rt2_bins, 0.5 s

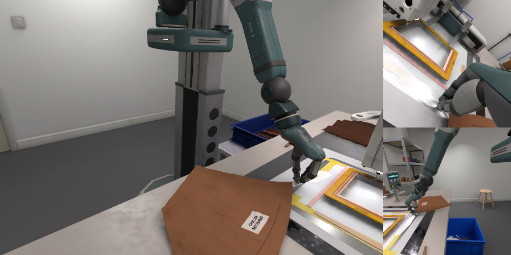R 67 661 813, 0 0 -100, 3 100 0, 0, tips 14 39 125, 17 51 125, 5 47 125. Camera 598 869 1142, -56 -73 -38, -80 59 5

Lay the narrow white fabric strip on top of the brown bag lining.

0 126 127 135 128 128 128 255 128 128 128 128 128 128 128 128 128
